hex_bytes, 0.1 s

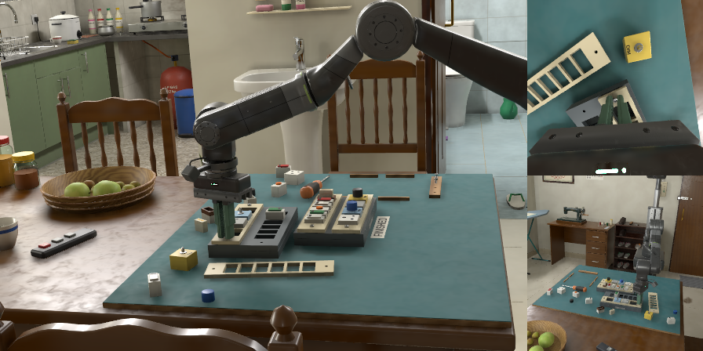R -111 510 1459, 0 100 -1, -84 0 54, 7. Base. Camera 573, -2 26 96, 100 7 0

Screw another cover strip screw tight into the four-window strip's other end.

8018008007FE7F3AA9FEE800800800
